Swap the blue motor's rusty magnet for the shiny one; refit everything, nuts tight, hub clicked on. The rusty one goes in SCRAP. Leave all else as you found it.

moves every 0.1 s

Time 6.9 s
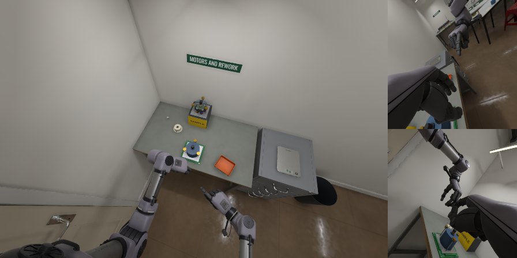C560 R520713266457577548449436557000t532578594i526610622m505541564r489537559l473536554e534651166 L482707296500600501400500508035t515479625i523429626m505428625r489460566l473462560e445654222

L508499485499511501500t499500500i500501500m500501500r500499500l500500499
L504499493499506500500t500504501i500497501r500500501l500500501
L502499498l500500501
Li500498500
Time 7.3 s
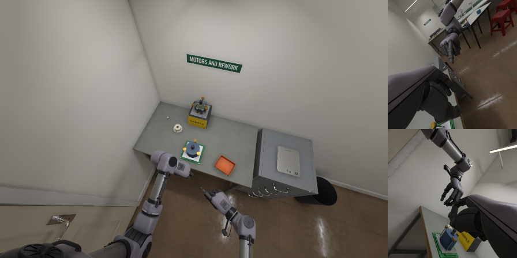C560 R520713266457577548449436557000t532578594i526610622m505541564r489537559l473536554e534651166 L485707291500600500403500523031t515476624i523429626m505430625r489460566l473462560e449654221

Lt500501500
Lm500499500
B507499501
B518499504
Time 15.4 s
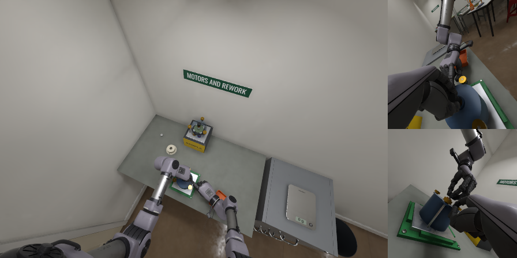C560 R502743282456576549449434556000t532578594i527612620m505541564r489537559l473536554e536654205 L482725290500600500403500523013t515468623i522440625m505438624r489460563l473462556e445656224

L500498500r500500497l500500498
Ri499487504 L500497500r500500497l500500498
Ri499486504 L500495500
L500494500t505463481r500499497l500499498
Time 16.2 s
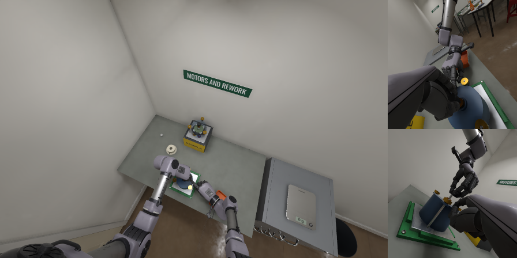C560 R502743282456575549449434556000t532578594i527611621m505541564r489537559l473536554e536655204 L482722290500600500403500523013t515467623i522440625m505438625r488459557l473461552e445656223

L500494499
L500493499t506464482r500499499l500499499
L500492500
L500492500
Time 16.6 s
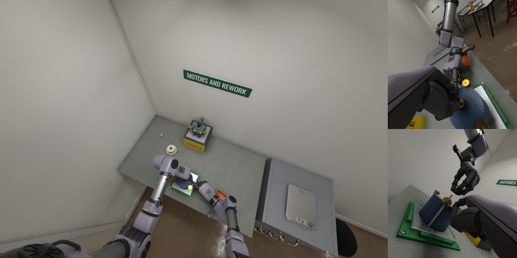C560 R502743282456575549449434556000t532578594i527611621m505541564r489537559l473536554e536655204 L482719290500600500403500523013t515467623i522440625m505438625r488457556l472460551e445656222

Ri499486504 L500493500
L500494499
hold
hold
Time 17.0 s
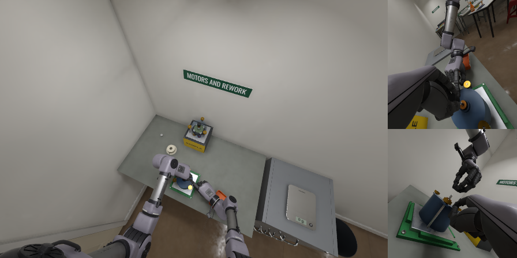C560 R502743282456575549449434556000t532578594i527611621m505541564r489537559l473536554e536654204 L482717290499600500403499523013t516467623i522440625m505438625r488457555l472460551e445656222

hold
Ri499486503
R501504498 L499500500500499500500t504466484i498519492m500518491
R501497498i499485504 L494500500500495500500t503471487i499517493m500516492
R504489494 L486500501500490500500t503474489i499515494m500515493
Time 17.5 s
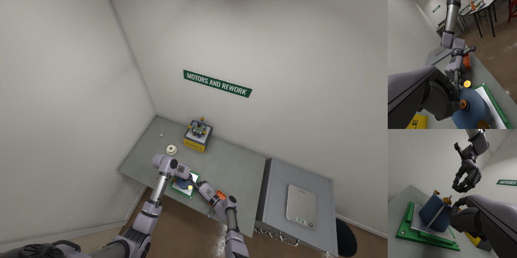C560 R502742283456576549449434556000t532578594i526608622m505541564r489537559l473536554e535655203 L481717290500600500402500520013t516468623i522440625m505438625r488457555l472460551e444656221

R514486482i499487503 L474500501500483500500t502476491i499514495m500513494
R526487470i499491502 L464500503500475500500t502478492i499513495
R536489460i500504499 L453500504500467500500t502479492i499512495m500512494
R540490457499501500500i501510498 L446501504500462500500t502479493i499511496m500511495
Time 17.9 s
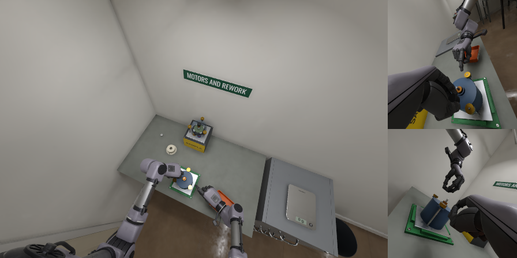C560 R511736272457577548448436557000t532578594i525596625m505541564r489537559l473536554e535656185 L467716292499600499401499487014t515468624i522440625m505439625r488457555l472460551e429656214

R542487458497505498500i501511497 L441500505501459500500
R543483462495510496500i501509497 L442501505501459500500t502480493
R544477468491517494500 L441503505501457500500m500510495
R544472476488522492500 L444507505501456500500i499510496
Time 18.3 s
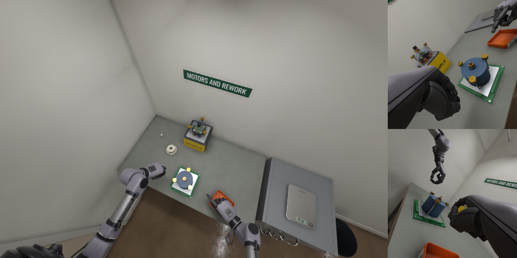C560 R530730256467583546454443568000t532578594i526609621m505541564r489537559l473536554e540652161 L443717294500600499425499433014t515469624i522440625m505439625r488457555l472460551e407649203

R539468485486525492500i500501500 L455515504501458501500
R535468493485527493500 L467523503501461501500t502481494m500510496
R535467497484529494500 L476530503501462501500
R535467498483529495500 L483537502501463501500
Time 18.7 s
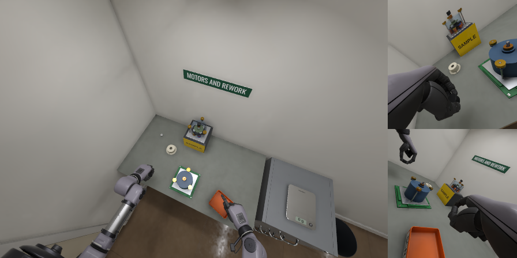C560 R544720251487592536474462589000t532578594i526610621m505541564r489537559l473536554e529645148 L429723295501600499467500406014t515469624i522440625m505439625r488457555l472460551e407648198

R535467497482528496500 L492542501500465501500
R535464491481529498500 L498544500500467501500
R533460480480530500500 L501544500500469502500
R524463469484525501500 L502537499501475501500
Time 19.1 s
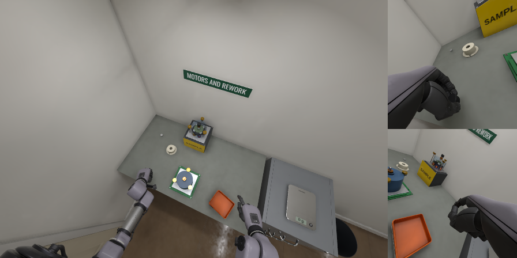C560 R559704246500600510515490598000t532578594i526610621m505541564r489537559l473536554e517643149 L425742295501600499520499402015t515469624i522440625m505439625r488457555l472460551e420652203

R513470463490517501500 L503528500501482501500
R502480466495509500500 L501519499500489500500
R497488476 L500513500500495500500
R497494487499501500500 L500508500
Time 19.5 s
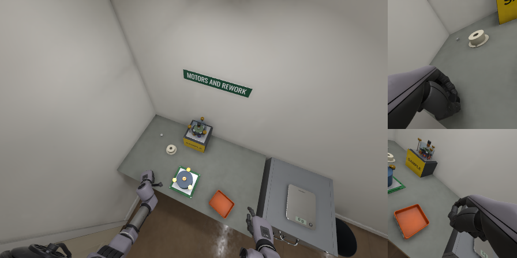C560 R562695234500600501531499595000t532578594i526610621m505541564r489537559l473536554e513637142 L425751295500600500537500407015t515469624i522440625m505439625r488457555l472460551e424654209

hold
hold
hold
hold
hold
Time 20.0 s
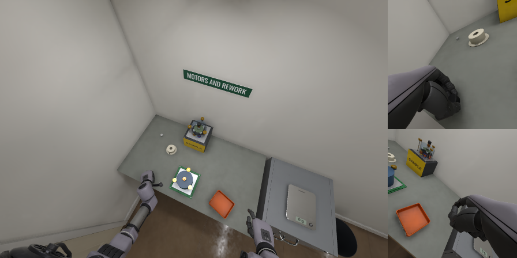C560 R562694232500600500531500595000t532578594i526610621m505541564r489537559l473536554e513636141 L425752295500600500537500407015t515469624i522440625m505439625r488457555l472460551e424654209

Lt501487496i500506498m500506497
Lt500497499i500501499m500502499
Lt500501500i500499500m500499500
hold
Lt500501500m500499500
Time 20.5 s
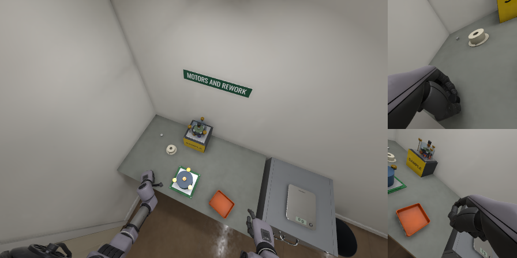C560 R562694232500600500531500595000t532578594i526610621m505541564r489537559l473536554e513636141 L425752295500600500537500407018t515471624i522438625m505437625r488457555l472460551e424654209

Li500499500
Lt500503500i500496500m500496500
Lt500507500i501491500m500493500r500502504l500501503
Lt500505500i501493500r500501505l501502505
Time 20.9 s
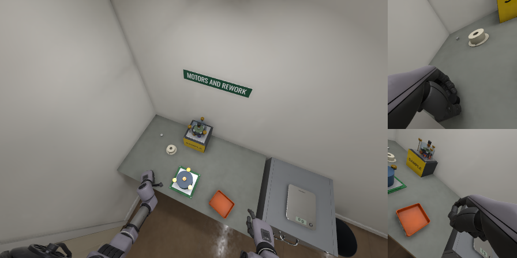C560 R562694232500600500531500595000t532578594i526610621m505541564r489537559l473536554e513636141 L425752295500600500537500407026t515474624i522434625m505433625r488458556l472460552e424654209

Lr500500506l501502506
Lr500501506
Ll500500503
Lr500501503l500500502
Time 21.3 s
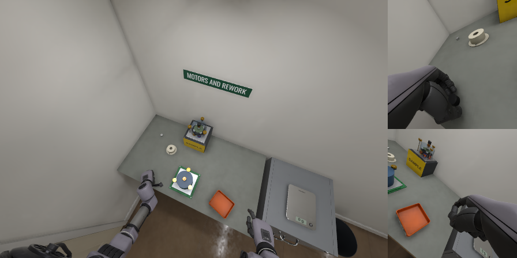C560 R562694232500600500531500595000t532578594i526610621m505541564r489537559l473536554e513636141 L425752295500600500537500407032t515477624i523430625m505430625r489459564l473462558e424654209

hold
Lr500500501
hold
L500497500
L500491500
L500484500500504500500
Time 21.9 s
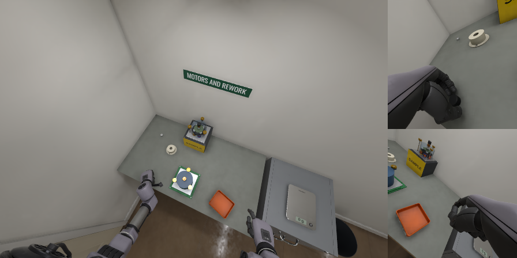C560 R562694232500600500531500595000t532578594i526610621m505541564r489537559l473536554e513636141 L425750295500600500537500407032t515477624i523430625m505430625r489460566l473462559e424654208

L500479500500517500500
L499475501500529500500
L498474501500534500500
L499474501500536500500
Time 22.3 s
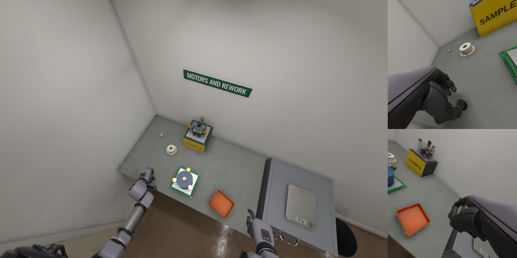C560 R562694232500600500531500595000t532578594i526610621m505541564r489537559l473536554e513636141 L425741295500600500504500400033t515477624i523430625m505430625r489460566l473462559e417652202

L499474500500538500500
L497473501500542500500
R500500500 L495473503500546500500
L492475506499549500500
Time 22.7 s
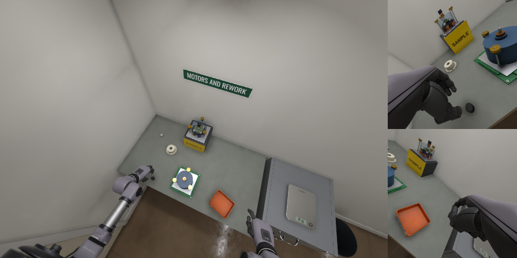C560 R562694232500600500531500595000t532578594i526610621m505541564r489537559l473536554e513636141 L424730296500600500448500414033t515477624i523430625m505430625r489460566l473462559e400646204

L488478507499551500500
L483480510499552500500
L479485511499551499500
L477490513499548499500
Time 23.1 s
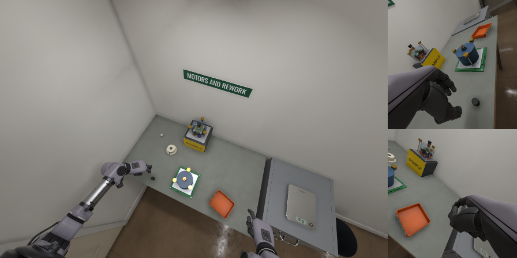C560 R562694232500600500531500595000t532578594i526610621m505541564r489537559l473536554e513636141 L418722299499600501405499470033t515477624i523430625m505429625r489460566l473462559e383639222

L477493513499542499500
L482497510499530500500
L487499506499519500500
L493501502499510501500
